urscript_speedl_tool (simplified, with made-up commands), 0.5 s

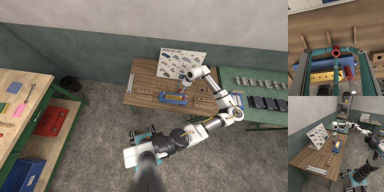R 370 896 428, 0 100 0, 66 0 -75, 28, tips 0 -20 199, 17 10 200, -18 10 199. Base. Camera 938, -1 93 37, 100 1 0

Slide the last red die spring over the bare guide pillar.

speedl(in_tool([0.000, 0.000, 0.000, 0.00, 0.00, 0.00]), a=5)
rq_move(241)
set_thumb([0.000, 0.010, -0.003])
set_index([-0.014, -0.009, -0.005])
set_middle([0.012, -0.007, -0.003])
set_base([0.000, 0.000, 0.000])
